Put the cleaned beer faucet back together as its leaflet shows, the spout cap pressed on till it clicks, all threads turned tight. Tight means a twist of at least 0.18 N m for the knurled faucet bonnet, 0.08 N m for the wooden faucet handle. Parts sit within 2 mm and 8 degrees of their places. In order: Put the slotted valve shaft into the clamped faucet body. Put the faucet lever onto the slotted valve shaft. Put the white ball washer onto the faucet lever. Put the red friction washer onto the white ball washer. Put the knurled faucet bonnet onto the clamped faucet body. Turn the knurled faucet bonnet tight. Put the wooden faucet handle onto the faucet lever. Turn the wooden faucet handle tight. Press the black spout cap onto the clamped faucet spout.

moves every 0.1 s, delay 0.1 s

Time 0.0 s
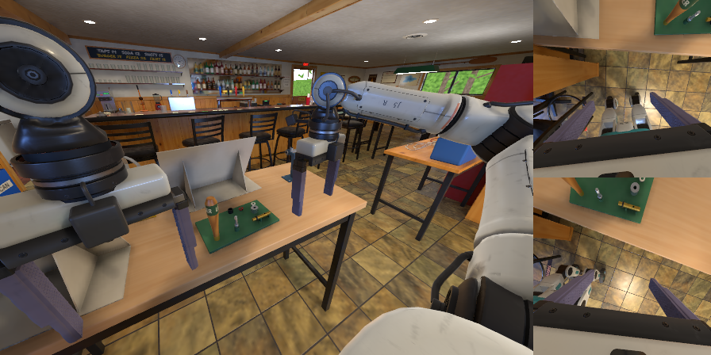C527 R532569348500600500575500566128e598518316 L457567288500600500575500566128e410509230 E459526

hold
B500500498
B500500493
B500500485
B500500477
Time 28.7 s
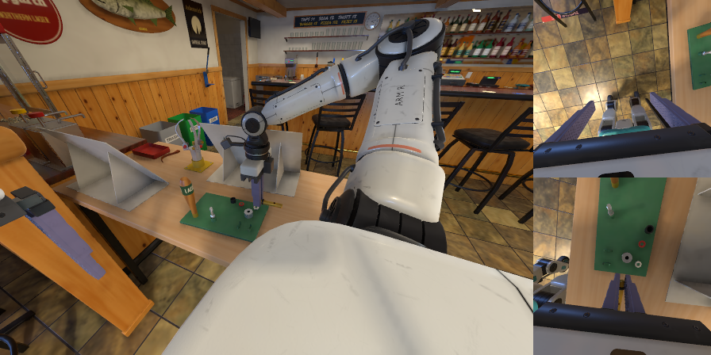C535 R499600360499600500530500595011e563500336 L435564265500600500541500591128e416506193 E434534

R550486512e527487470
R550486513500501499500e525490470
R550486512e523492471
R549486511e525501474
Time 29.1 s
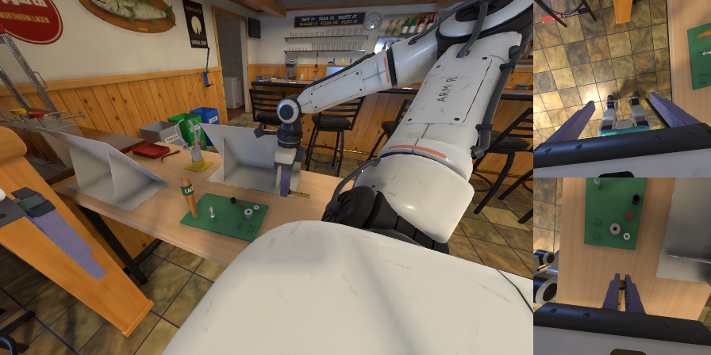C535 R521595365499600500531500595011e576496323 L435564265500600500541500591128e416506193 E434534

R548487513e526509478
R547489518500501499500e519509483
R545490524
R538493531500501499500
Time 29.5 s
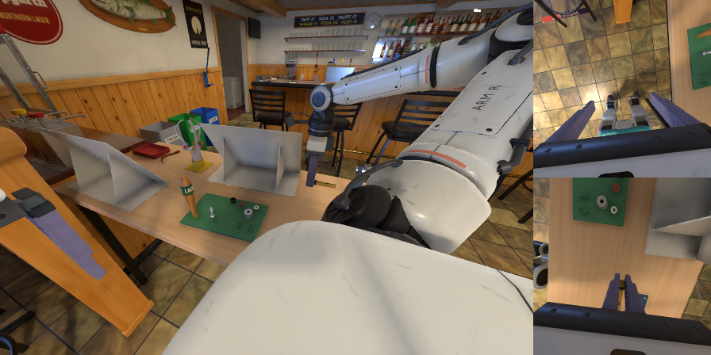C535 R542589373499600500532500595011e585500315 L435564265500600500541500591128e416506193 E434534

R531497539
R524501545
R518504547501501499500
R516506541
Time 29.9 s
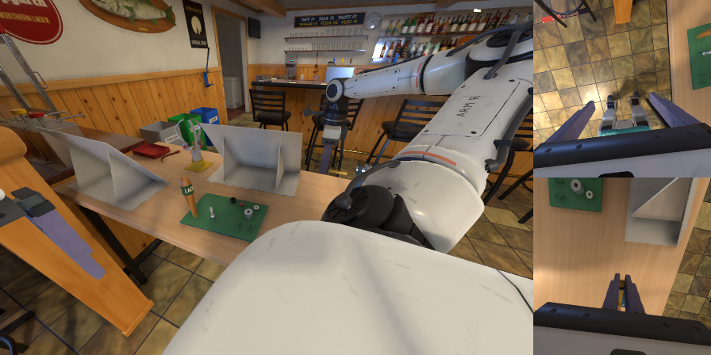C535 R553589391499600499533501595011e583507324 L435564265500600500541500591128e416506193 E434534

R516506531
R517505517
R517505505
R511503499
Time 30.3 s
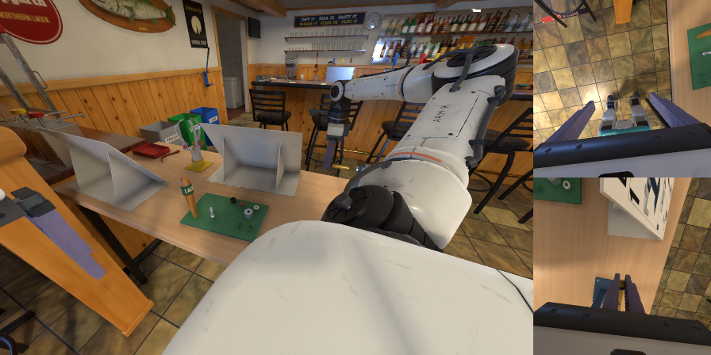C535 R561592400499600500533500594011e582511328 L435564265500600500541500591128e416506193 E434534

hold
R500500500
hold
hold
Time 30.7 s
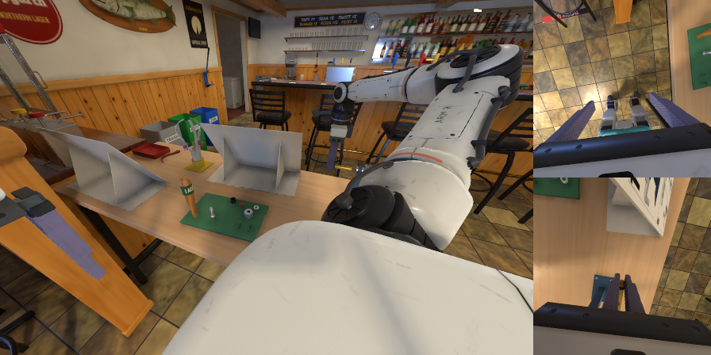C535 R562592400499600501533500594011e582511328 L435564265500600500541500591128e416506193 E434534

R502500500500501499500
R504499500500502499500e498496500
R504499500500502500500
R505499499500502500500
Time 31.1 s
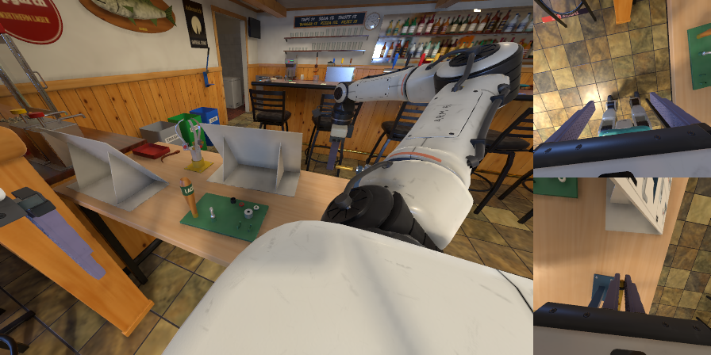C535 R563592400500600501535499594011e582510328 L435564265500600500541500591128e416506193 E434534

R505500499
R505500499500501500500
R505499499
R505499498
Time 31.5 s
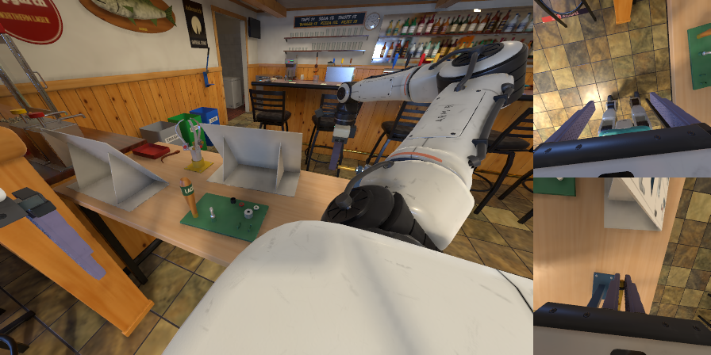C535 R565592399500600501537499593011e583510327 L435564265500600500541500591128e416506193 E434534

R504500497
R505500498
R505500498
R505500498
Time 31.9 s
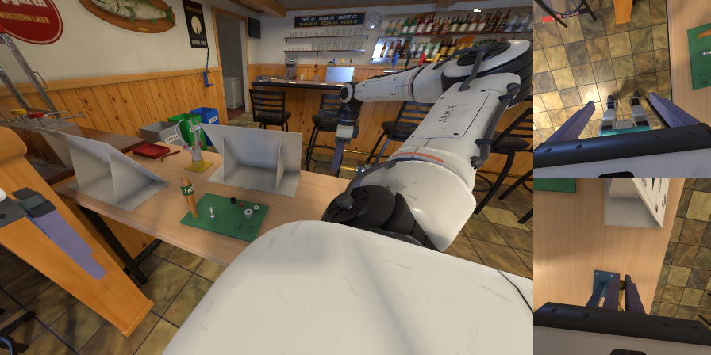C535 R568592398500600501537500593011e584510326 L435564265500600500541500591128e416506193 E434534

R505500498
R505500498
R505500498
R505500498
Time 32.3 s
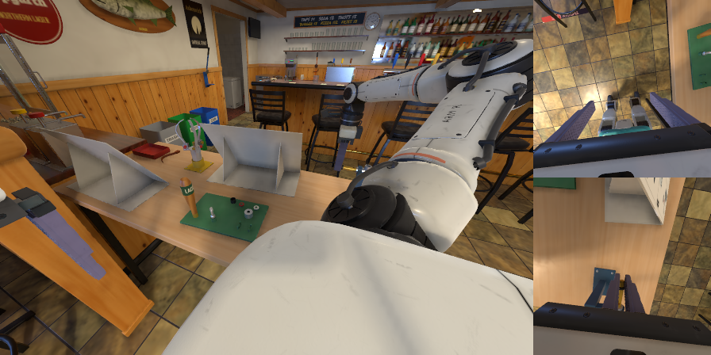C535 R570592397500600501537499593011e585510325 L435564265500600500541500591128e416506193 E434534

R505500498
R505500498
R505500498
R505500498
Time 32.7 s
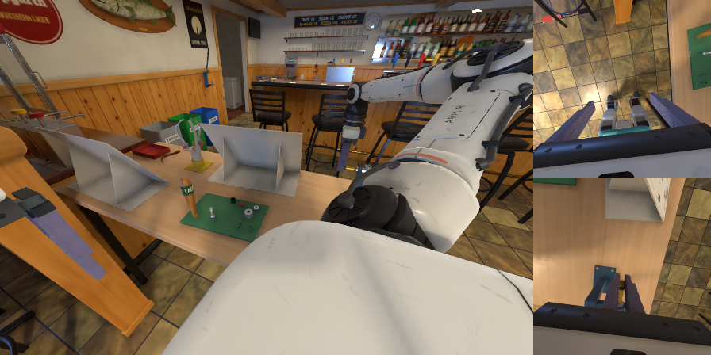C535 R572592396500600501536499593011e585509324 L435564265500600500541500591128e416506193 E434534

R505500498
R505500499
R505500499
R505500498
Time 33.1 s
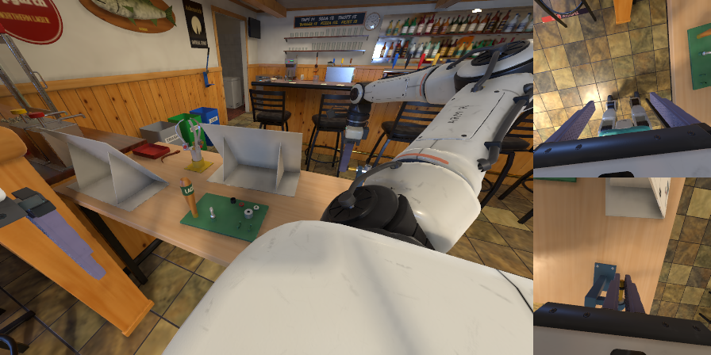C535 R574592396500600500537500593011e586510323 L435564265500600500541500591128e416506193 E434534

R505500498
R505500498
R505500498
R505500498
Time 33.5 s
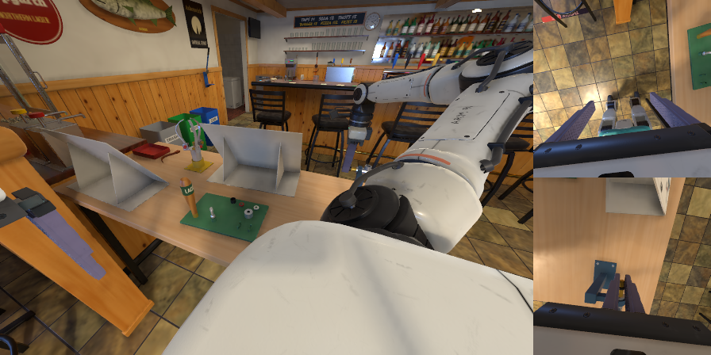C535 R576592395500600501536499593011e587509321 L435564265500600500541500591128e416506193 E434534

R505500498
R505500498
R505500498
R505500498
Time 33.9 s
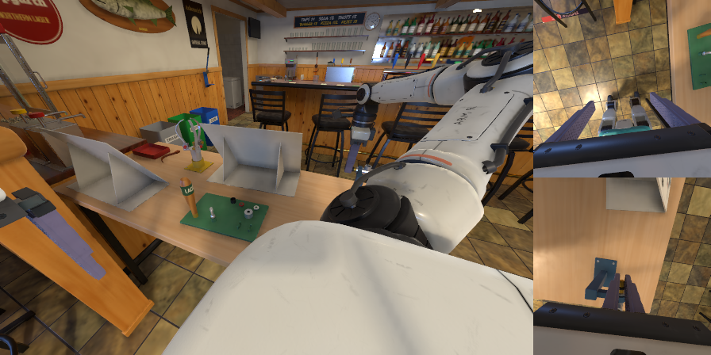C535 R579592394500600501536499593011e588510320 L435564265500600500541500591128e416506193 E434534

R505500498
R504500498
R502500499
hold
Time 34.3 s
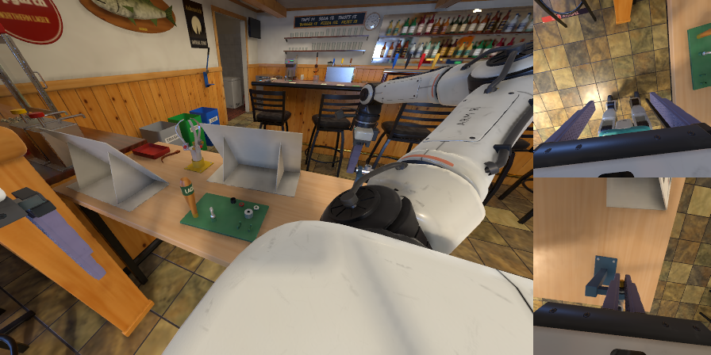C535 R580592393500600501536499593011e589510319 L435564265500600500541500591128e416506193 E434534

hold
R502500500500500500519
hold
hold
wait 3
